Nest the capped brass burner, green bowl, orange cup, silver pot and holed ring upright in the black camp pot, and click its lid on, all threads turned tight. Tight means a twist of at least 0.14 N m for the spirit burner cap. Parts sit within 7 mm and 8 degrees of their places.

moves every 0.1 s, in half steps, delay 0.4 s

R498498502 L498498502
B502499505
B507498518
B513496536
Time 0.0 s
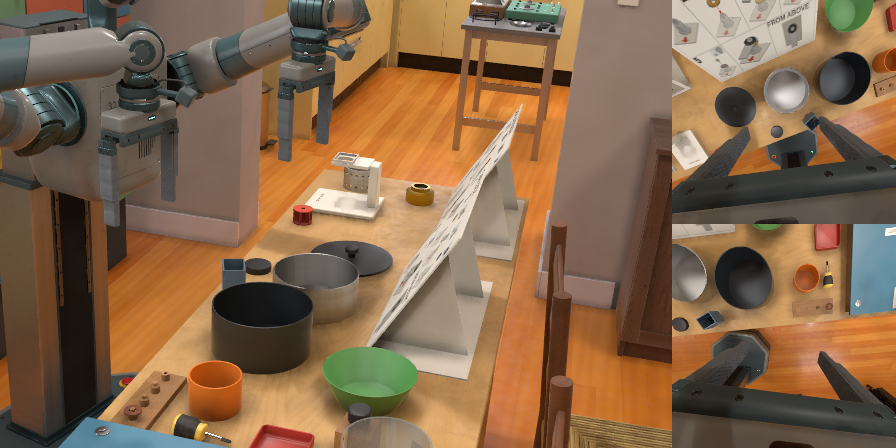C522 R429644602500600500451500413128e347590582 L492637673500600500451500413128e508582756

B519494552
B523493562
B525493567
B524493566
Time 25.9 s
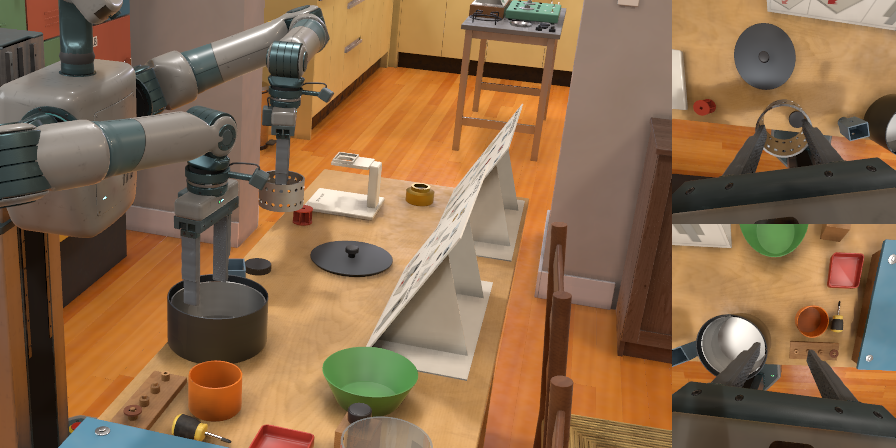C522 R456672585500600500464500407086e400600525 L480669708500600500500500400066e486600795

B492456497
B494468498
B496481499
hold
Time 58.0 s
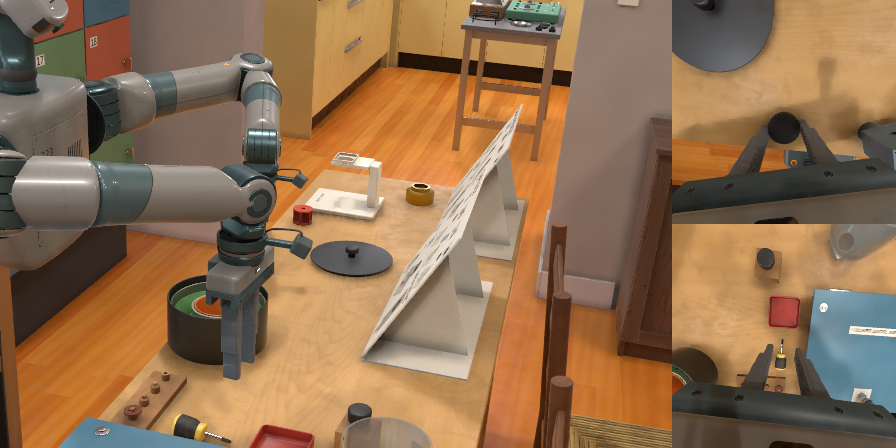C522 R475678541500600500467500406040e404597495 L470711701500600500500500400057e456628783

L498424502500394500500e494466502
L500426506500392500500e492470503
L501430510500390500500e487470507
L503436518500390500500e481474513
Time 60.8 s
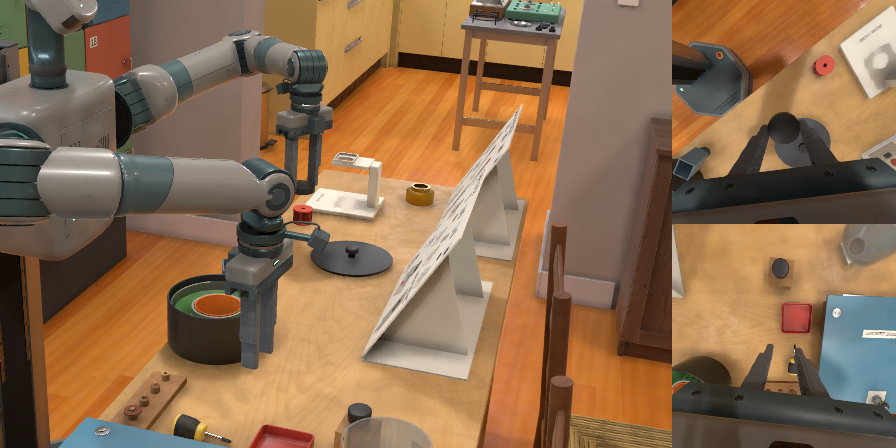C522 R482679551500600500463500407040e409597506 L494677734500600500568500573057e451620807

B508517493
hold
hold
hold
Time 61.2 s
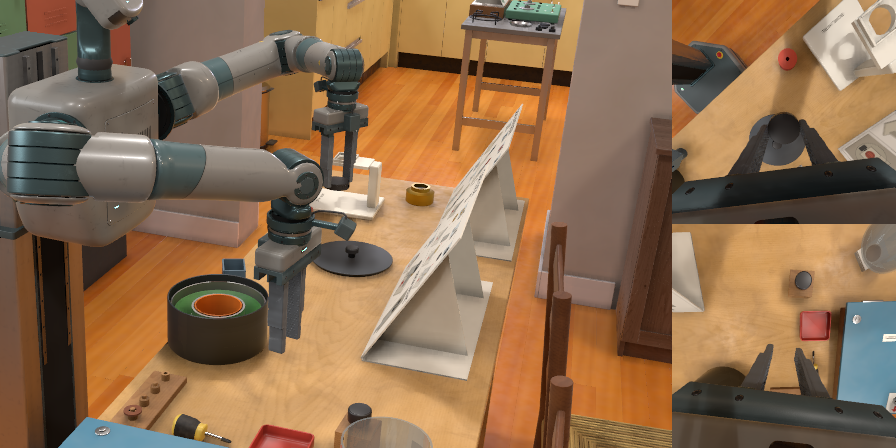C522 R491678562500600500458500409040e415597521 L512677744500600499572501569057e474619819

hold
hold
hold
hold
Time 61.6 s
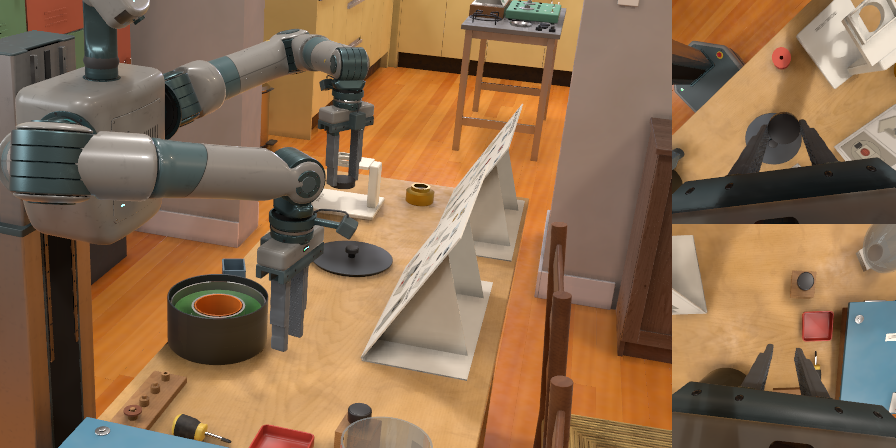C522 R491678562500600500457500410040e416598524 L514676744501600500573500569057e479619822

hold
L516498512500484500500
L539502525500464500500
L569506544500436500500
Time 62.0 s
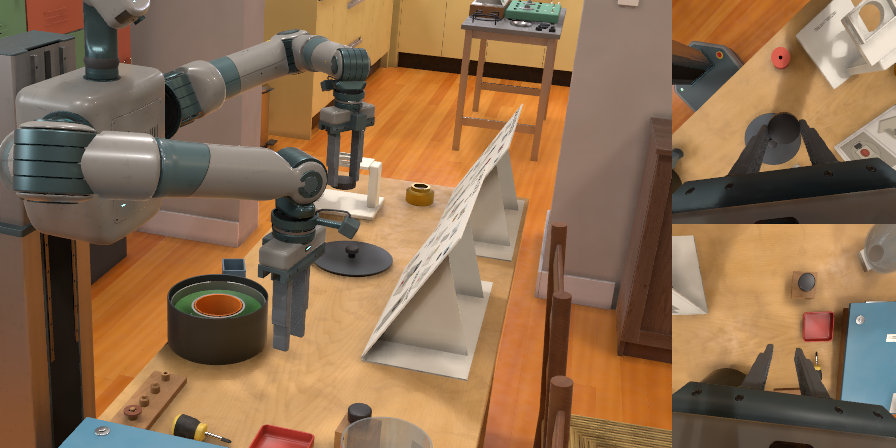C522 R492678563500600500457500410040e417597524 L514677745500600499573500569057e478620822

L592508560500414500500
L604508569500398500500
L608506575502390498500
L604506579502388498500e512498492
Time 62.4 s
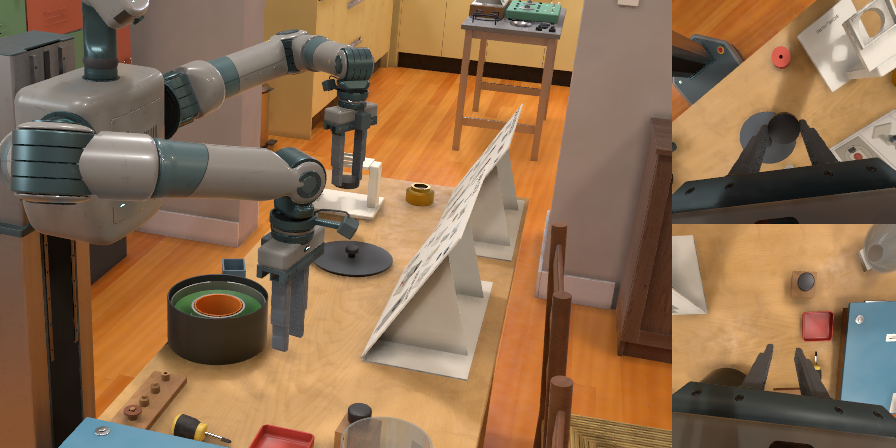C522 R492678563500600500457500410040e416597524 L517677747500600499565501576057e478620822

L600506583502388498500e514494490
L594504588502388498500
L591504594502388498500
L583502600502388498500
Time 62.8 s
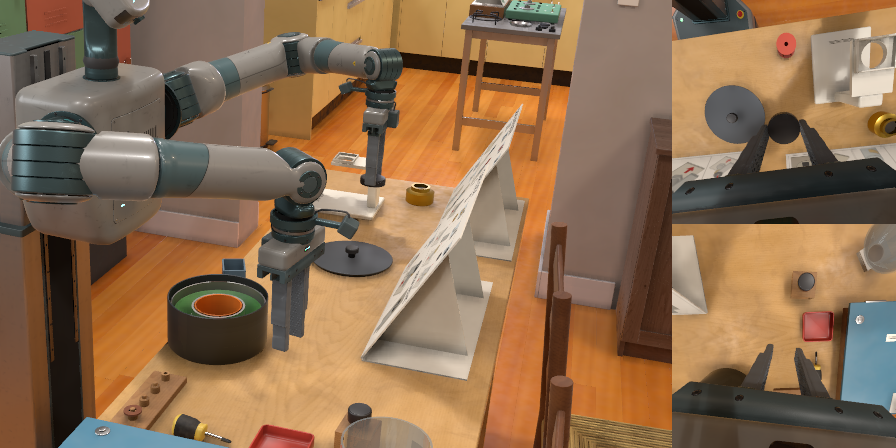C522 R492678563500600500457500410040e416597524 L534678757499600499516501599057e478621822

L575502606502388498500
L565500610502388498500
L555500617502388498500
L543500621502388498500e504498498
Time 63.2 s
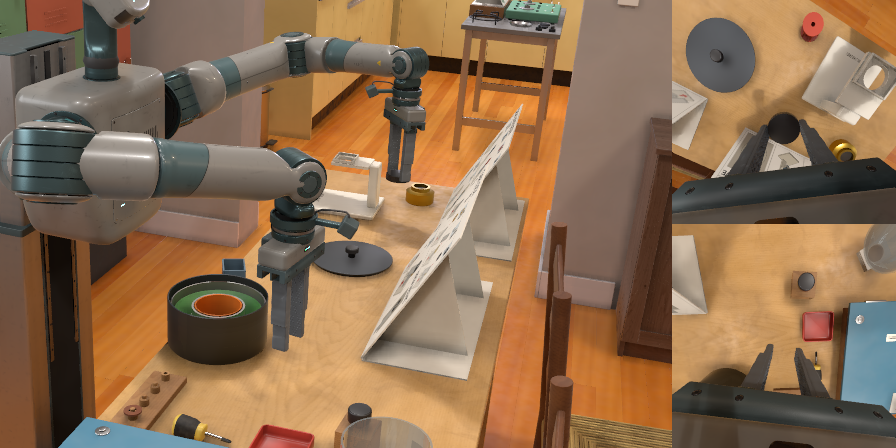C522 R492678563500600500457500410040e416597524 L549679771499600499456501590057e480621821

L535500625502388500500e502498498
L529502629502388500500e506496496
L525510627502388500500e510498494
L523528619502392500500
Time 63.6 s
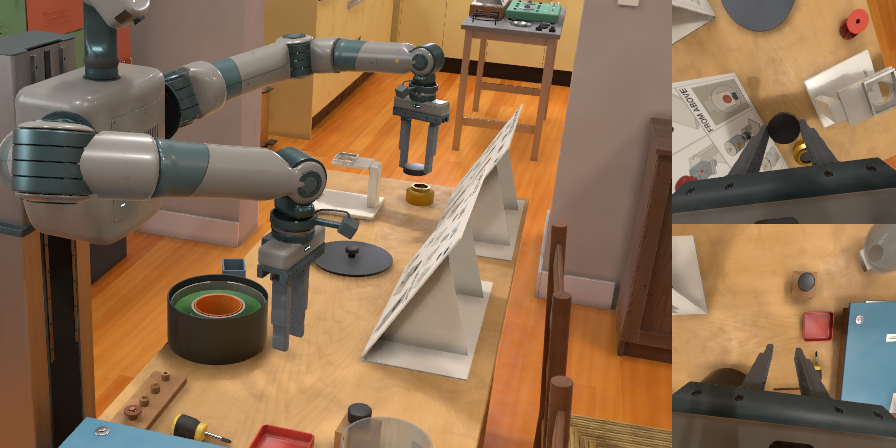C522 R492678563500600500457500410040e416597524 L560680789500600499412500548057e481622820

L519548604504400498500
L514566574504422498500
L507574544504444498500
L502560518502468498500
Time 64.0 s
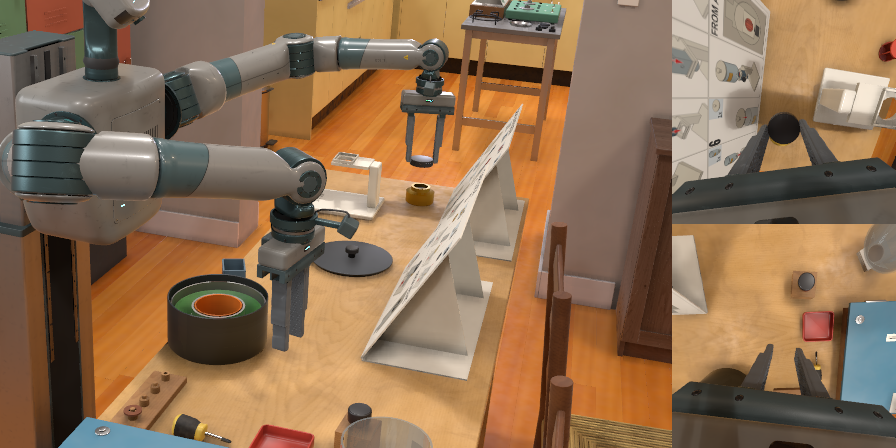C522 R492678563500600500457500410040e416598524 L565682809499600499401499488057e481621820

L498540506
L498522500
L496514498
L498508498
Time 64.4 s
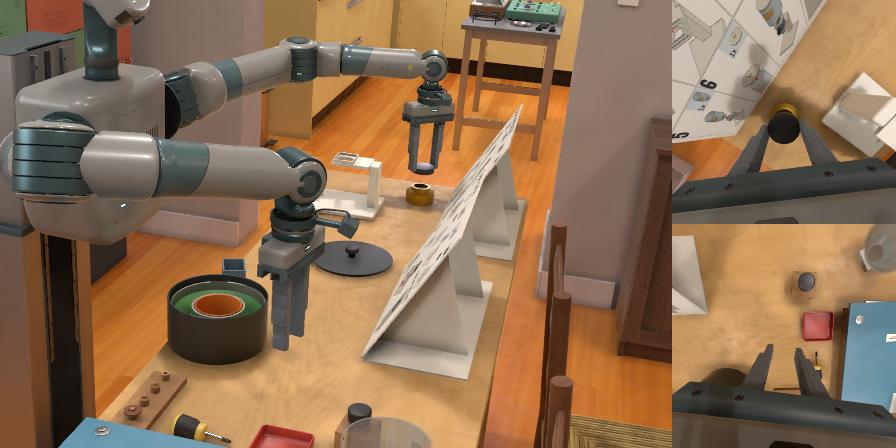C522 R492678563500600500457500410040e416598524 L568692820500600500414500449057e482624820

hold
hold
hold
hold
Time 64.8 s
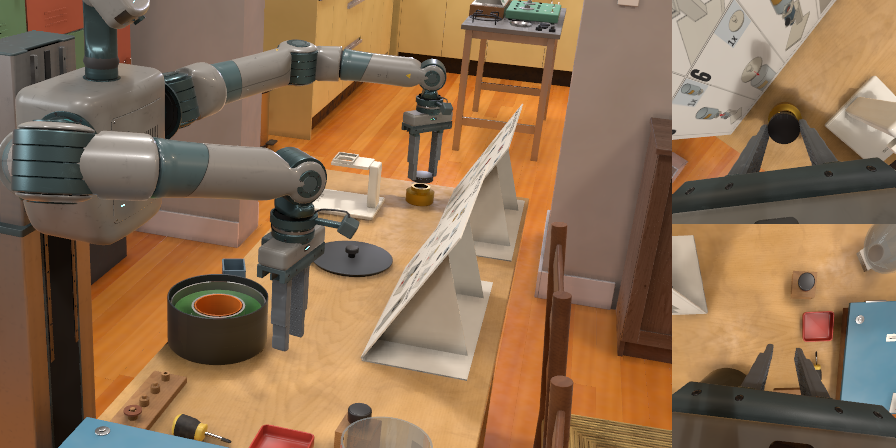C522 R492678563500600500457500410040e416598524 L568697821500600500417501445057e482626820

hold
hold
hold
L496494498
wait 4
L498500498
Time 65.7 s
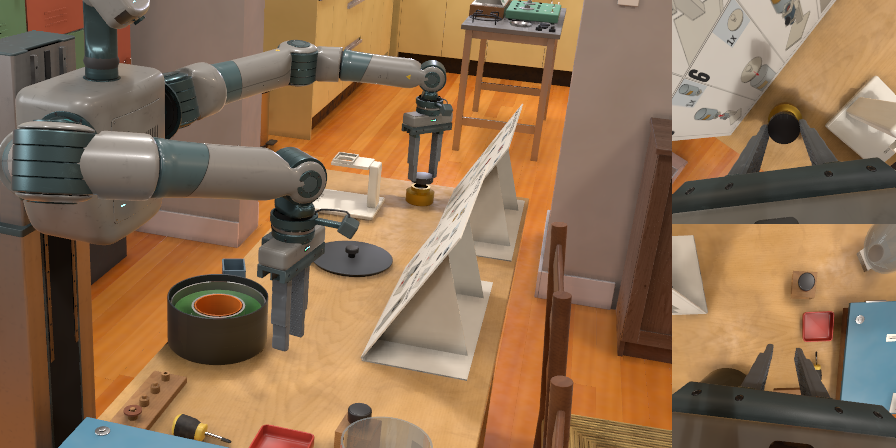C522 R492678563500600500457500410040e416598524 L568697821500600500416501445057e482626820

L498504498500500502500
L498508496
L496510496
L496512496
L494512496
L496512498
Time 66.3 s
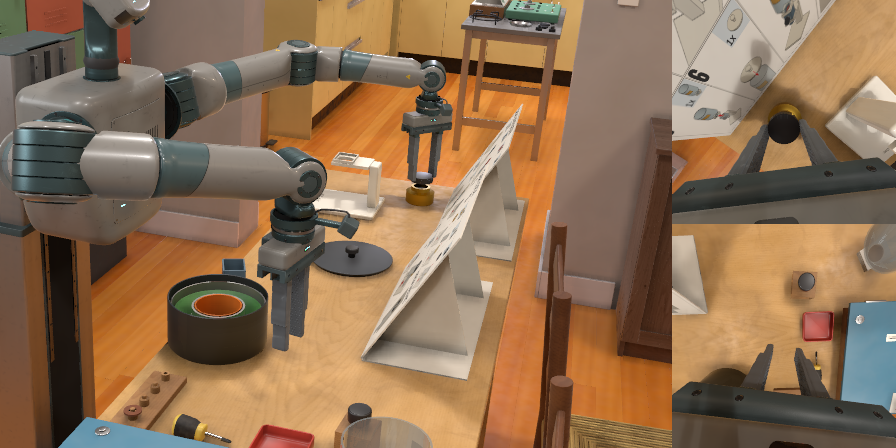C522 R492678563500600500457500410040e416598524 L568697821500600500416500445057e482626820

L496510498
hold
hold
hold
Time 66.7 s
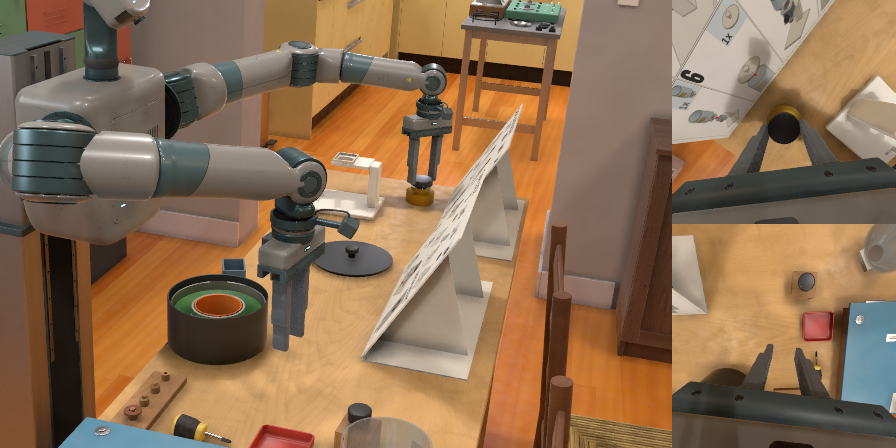C522 R492678563500600500457500410040e416598524 L567700820499600500416500445057e482626820

hold
L498502498
L498506498498504500500
L498506498498522500500
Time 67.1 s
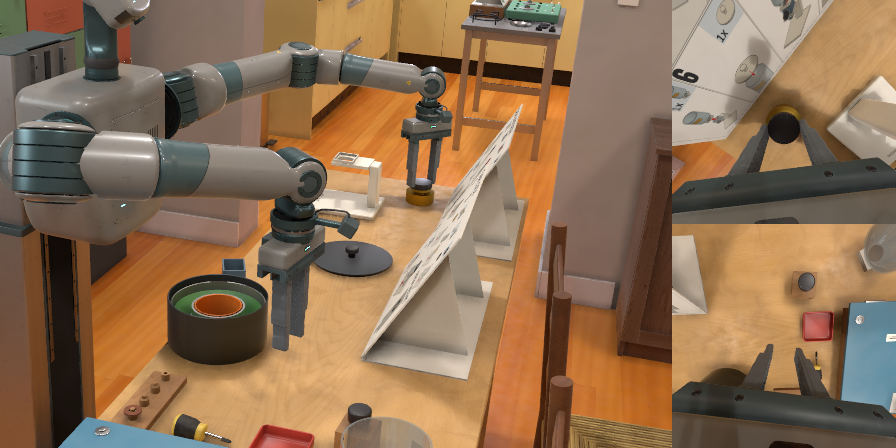C522 R492678563500600500457500410040e416598524 L567701820499600500416500445057e482627820

L498502498500546500500
L498502500500582500500
L498502500500612500500
L498502500500634500500e504498496
L498502500500642500500
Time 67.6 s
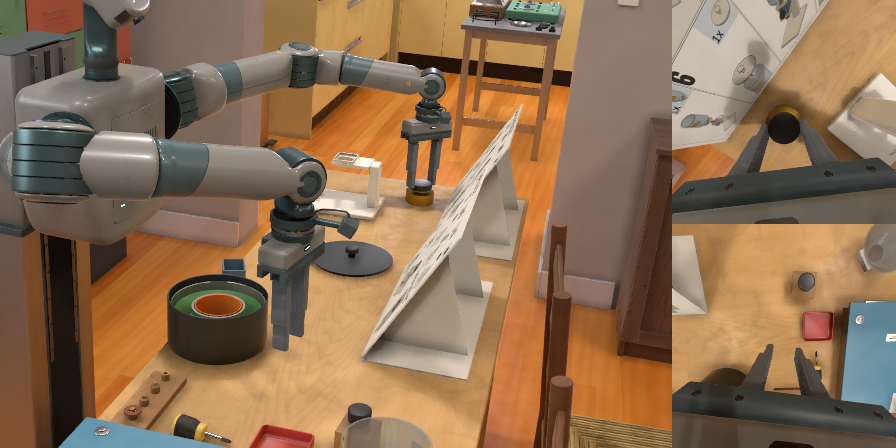C522 R492678563500600500457500410040e416598524 L567702820499600500414499450057e482627820

L498502500498646500500
L498502500498646500500
L498502498498646500500
L498502498500646498500
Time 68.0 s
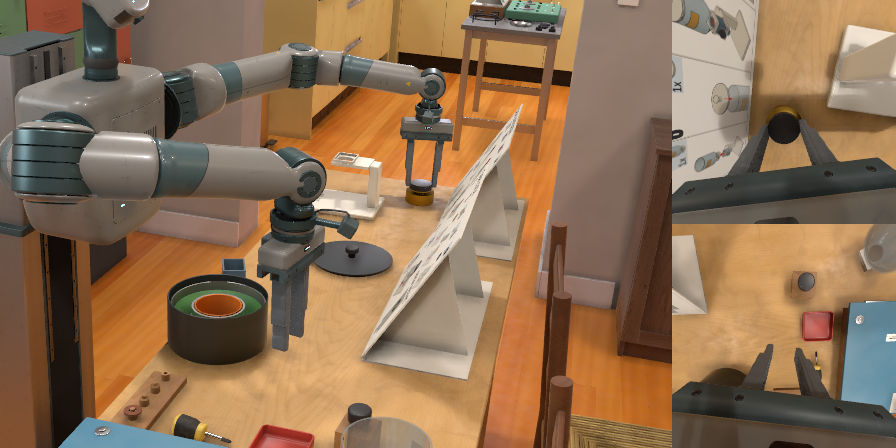C522 R492678563500600500457500410040e416598524 L567702820500600500400500506057e482628819

L498502498500646498500e504498498
L498502500498646500500
L498502500498646500500
L498502500498646500500
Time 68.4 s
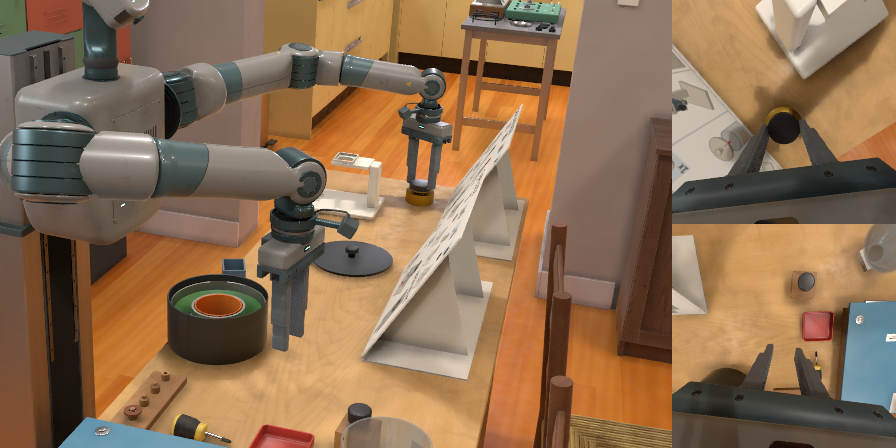C522 R492678563500600500457500410040e416597524 L567702820499600500435500576057e483628819

L498502500498646500500
L496502500498646500500
L496502500498646500500
L496502500498646500500e500502498
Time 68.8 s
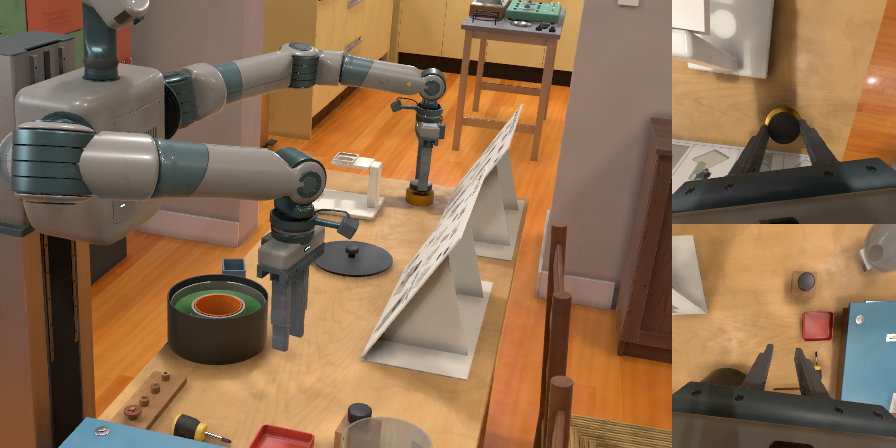C522 R492678563500600500457500410040e416598524 L567702820499600500508500600057e483627819

L498502500500646500500
L498502500500646500500
L498502498500646500500
L498502498498646500500e506498494
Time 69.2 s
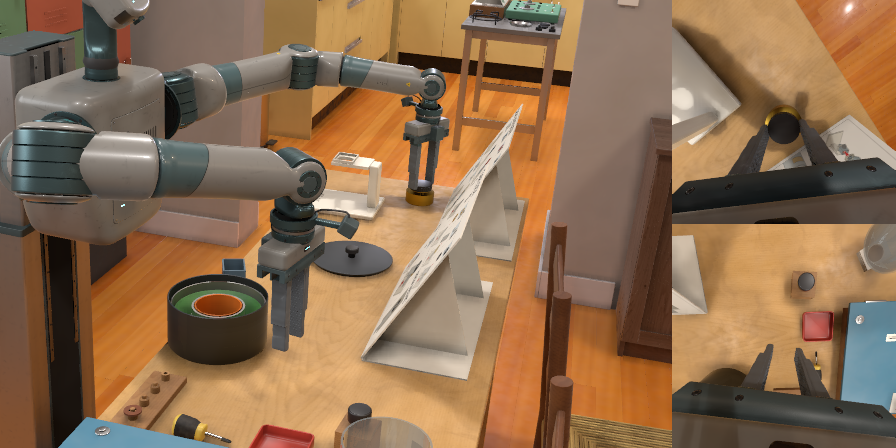C522 R492678563500600500457500410040e416598524 L567702820500600500577500564057e482628820

L498502498498646500500
L498502500500646500500
L498502500500646500500
L498502500500642500500
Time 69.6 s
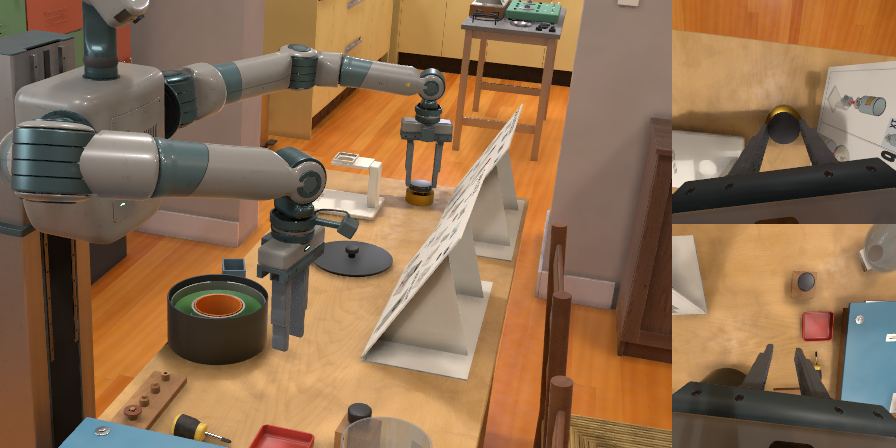C522 R492678563500600500457500410040e416597524 L567702820500600500599500490057e482628820

L498502500500624500500
L498502498500600500500
L498502498500564500500
hold
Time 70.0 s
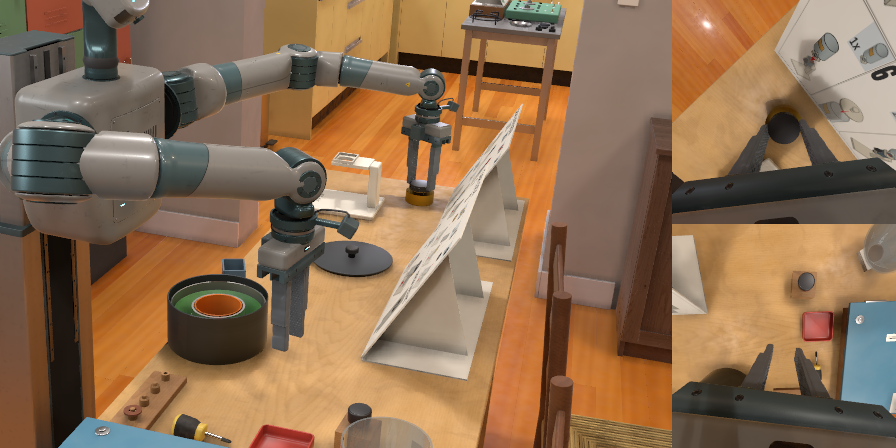C522 R492678563500600500457500410040e416597524 L567703820500600500562500422057e482628820

hold
hold
hold
hold
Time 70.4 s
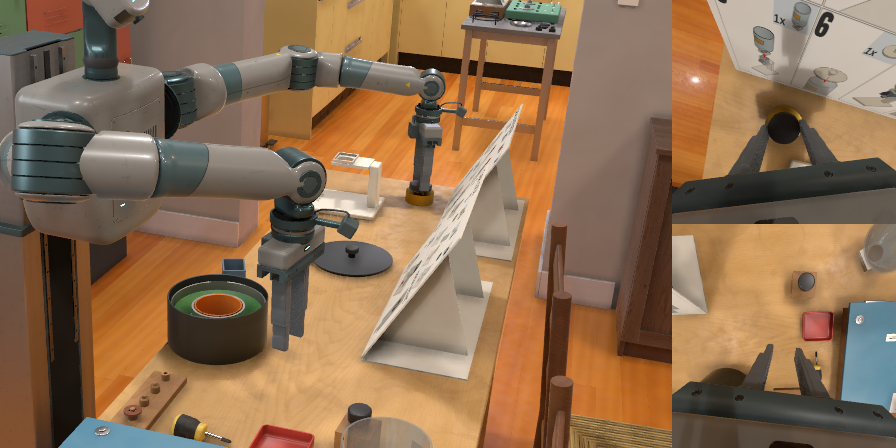C522 R492678563500600500457500410040e416597524 L567703820500600500515500401057e482629820

L498496500500502500511
L498494500500498500500
L498492500500480500500
L498492498500454500500
L496492498500420500500e504494496
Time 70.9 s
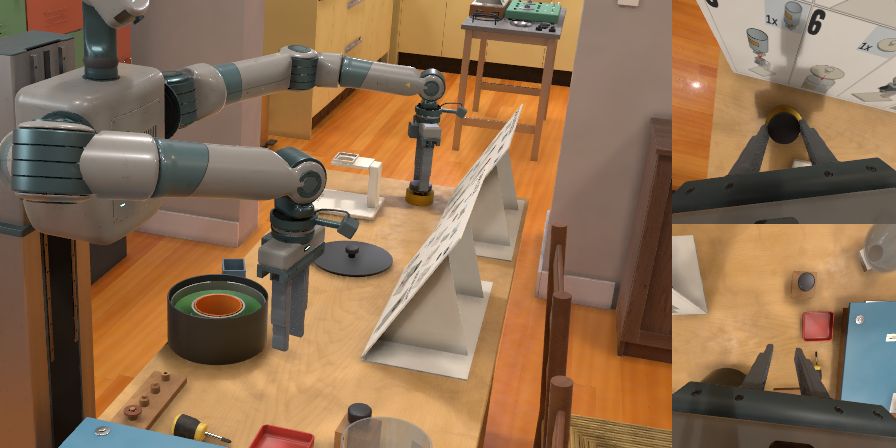C522 R492678563500600500457500410040e416597524 L567703820500600500512500401057e482629820

L496496498500392500500e506492496
L498496498500374500500
L498496498500366500500
L498496498500364500500
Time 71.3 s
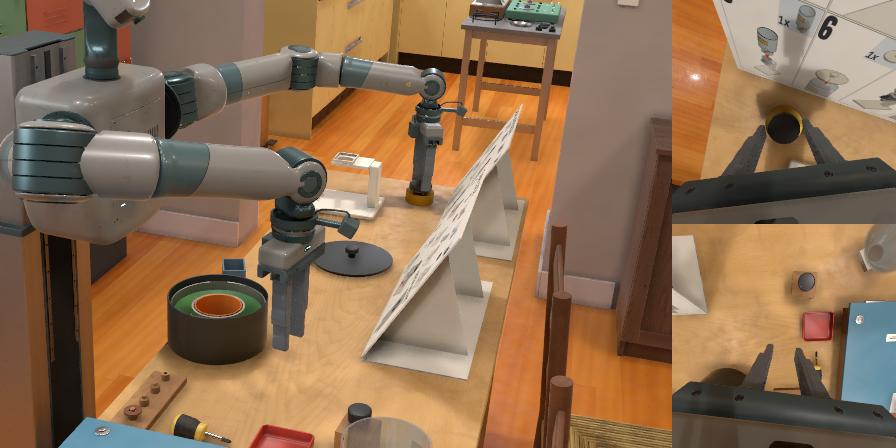C522 R492678563500600500457500410040e416597524 L567702820499600500525500403068e482629820

L498496498500362500500
L498498500502362500500
L498498500502362500500
L498498500500362500500e504496496
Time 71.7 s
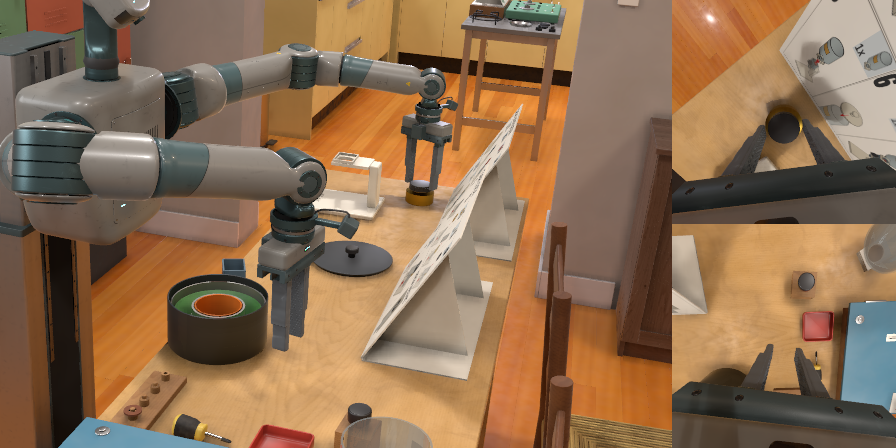C522 R492678563500600500457500410040e416598524 L567702820500600499580500440068e482628820

L498496498500362500500
L498496498500362500500
L498496498500362500500
L496498498500362500500
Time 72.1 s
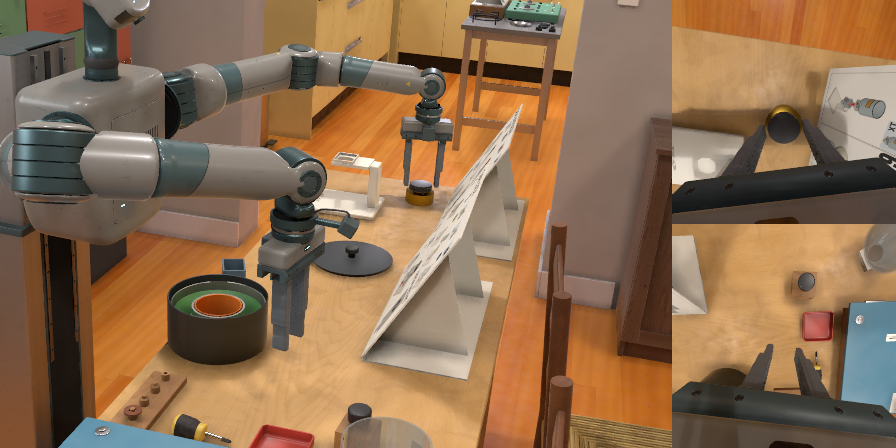C522 R492678563500600500457500410040e416598524 L567702820500600500599500512068e482628820

L496498500500362500500
L496498500500362500500e506494496
L498496498502362500500
L498496498502362500500
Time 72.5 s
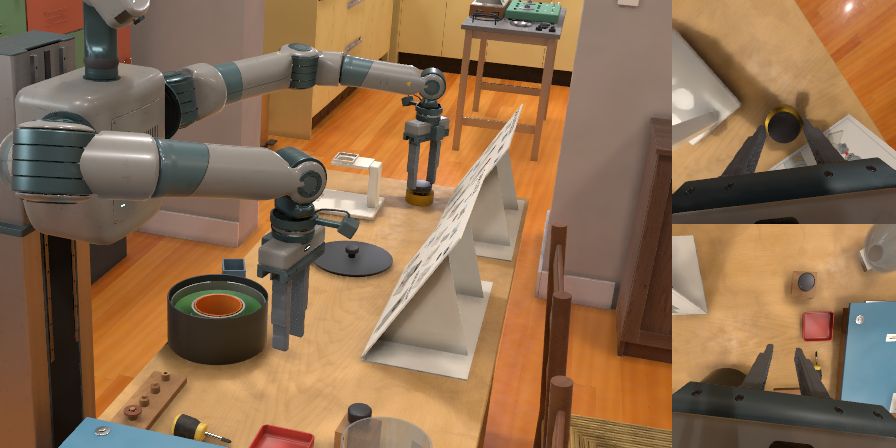C522 R492678563500600500457500410040e416597524 L567702820500600500564501577068e482628820

L498496498502362500500
L498498500500360500500
L498496500500360500500
L498496498500362500500
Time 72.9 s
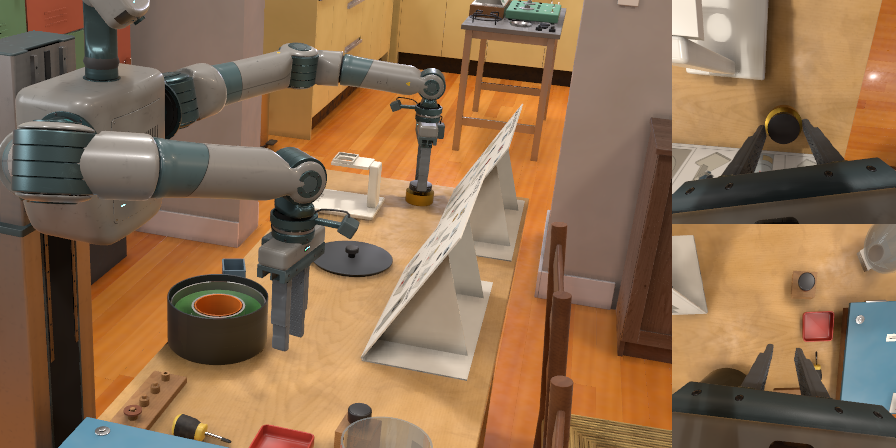C522 R492678563500600500457500410040e416598524 L567702820500600500493500600068e482627820

L498496498500362500500
L498496498500362500500e504494496
L498496498500364500500
L498496498500382500500
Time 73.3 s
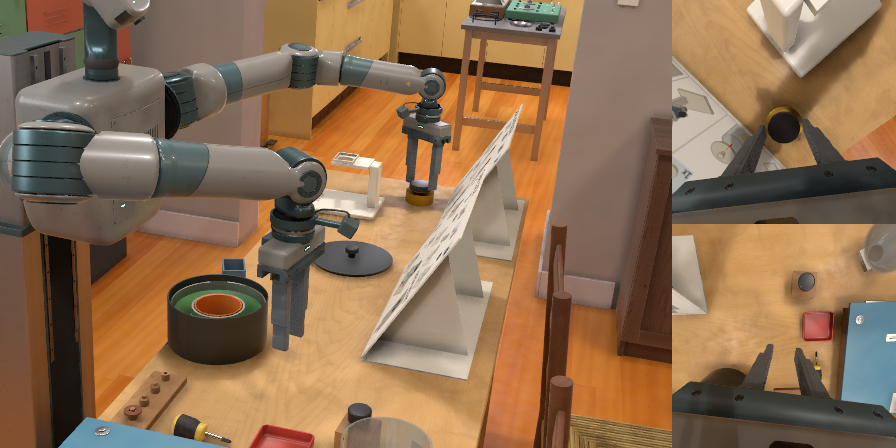C522 R492678563500600500457500410040e416598524 L567702820500600500426500567068e482628820

L496498498500408500500
L496498500500442502500
L496498500500470500460
L498496498500488500460
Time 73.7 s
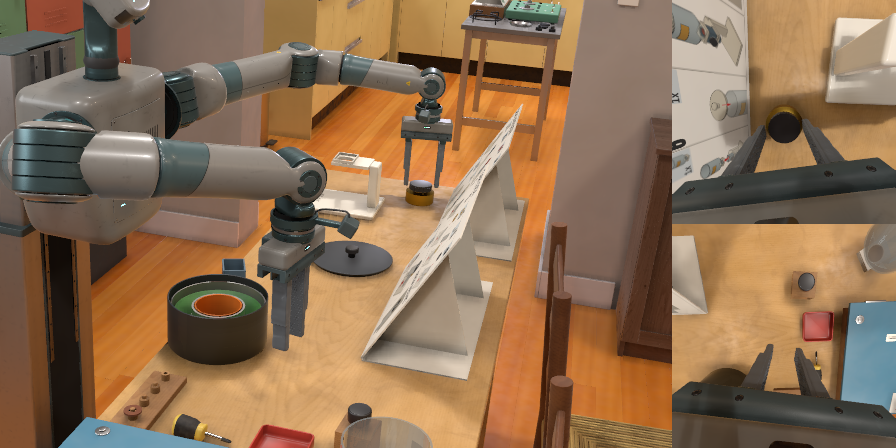C522 R492678563500600500457500410040e416597524 L567702820500600499400500498068e482627820

L498496498502496500460
L498496498502500500490
L498498498500500500490
L498500498500500500490
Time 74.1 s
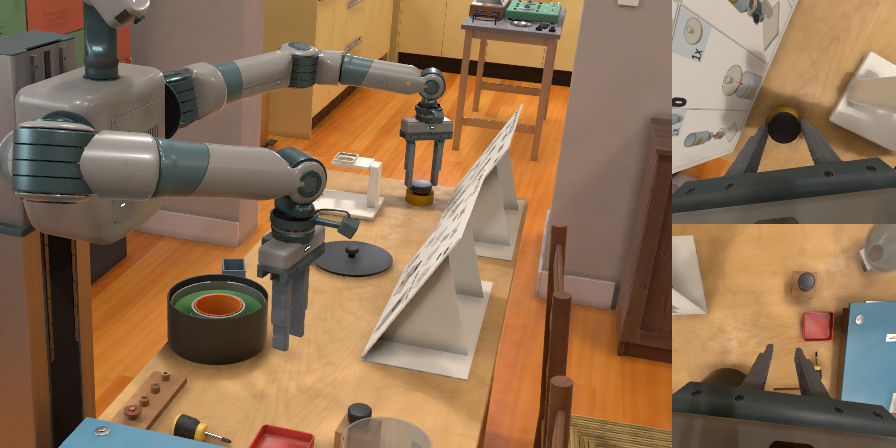C522 R492678563500600500457500410040e416597524 L567702820500600499406499466057e482627820

L498502500500504500500
L498502500500522500500
L498502500500546500500
L496502500500582500500
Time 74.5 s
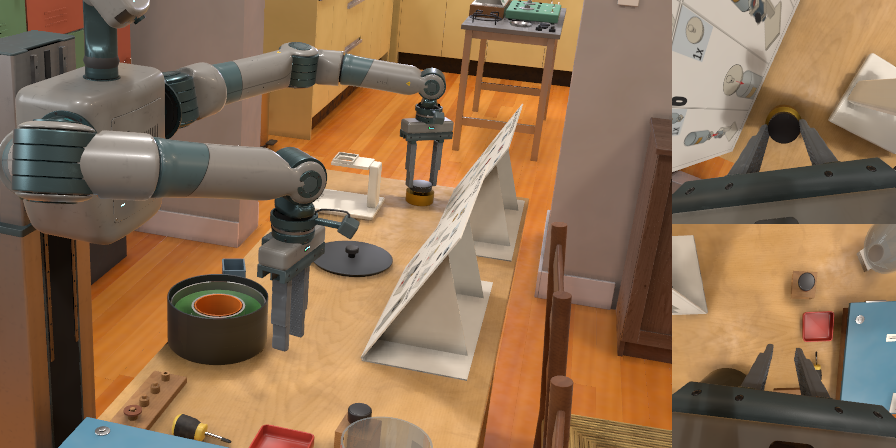C522 R492678563500600500457500410040e416597524 L567702820500600500406500465057e482627820

L496502500500610500500
L496502500500630498500
L498502500500638498500e500498498
L498502500500642498500
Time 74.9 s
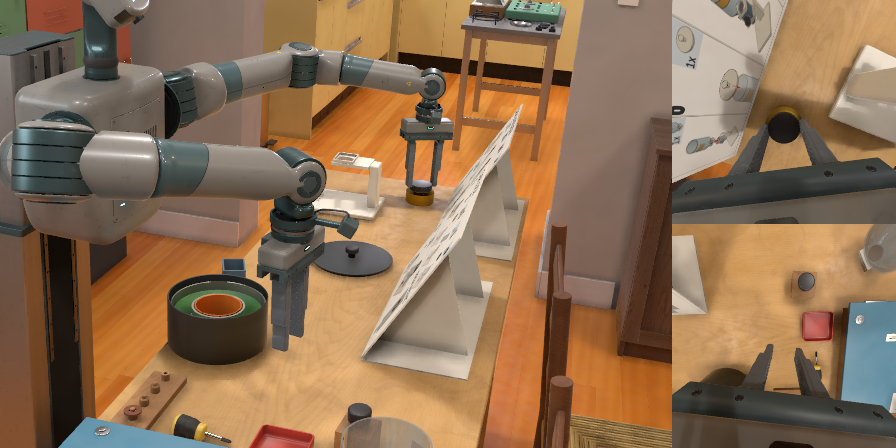C522 R492678563500600500457500410040e416597524 L567702820499600500402499478057e483627819

L498502500500644500500
L498502500500644500500
L498502500498644500500
L498502500498644498500
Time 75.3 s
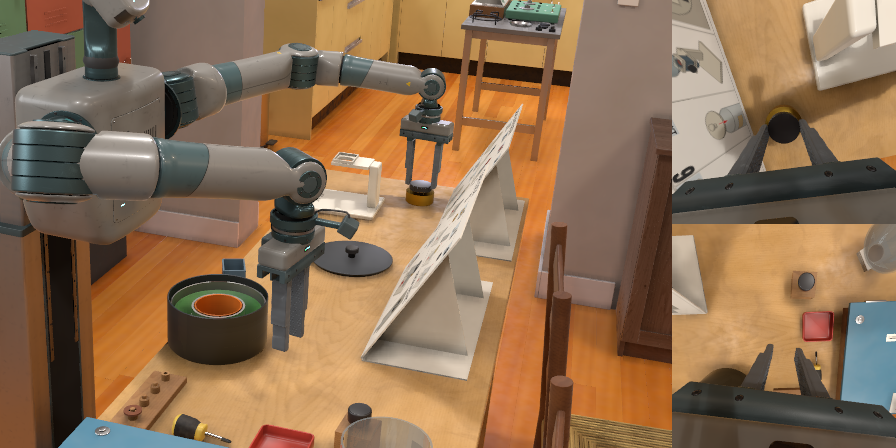C522 R492678563500600500457500410040e416597524 L567702820500600500411500545057e482628820

L498502500498644500500
L498502500498644500500e502500496
L498502500498642500500
L498502500498642500500
